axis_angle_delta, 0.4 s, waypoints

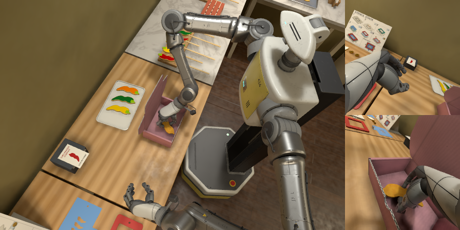R 459 41 22, -4 17 -98, 95 31 2, 16, tips 16 27 122, 18 71 123, 7 47 73, -11 45 65. L 571 405 209, 21 -79 -58, -97 -26 0, 30, tips 15 -27 134, 25 -74 136, 6 -73 135, -11 -75 131. Base. Camera 533 596 1145, -8 -48 -87, -99 -3 11

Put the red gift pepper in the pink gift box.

right position: 0.2 -0.2 -0.1; rotation: -0.02 0.03 -1.00 1.5; gripper: 1.2; thumb: 0.0 0.3 -0.1; index: 0.0 -0.3 -0.1; middle: 0.0 0.0 0.0; ring: 0.0 0.0 0.0
left position: 0.0 0.0 0.0; gripper: 3.0; thumb: 0.0 -0.1 0.0; index: 0.0 0.0 -0.1; middle: 0.0 0.0 0.0
base: 0.0 0.0 0.0
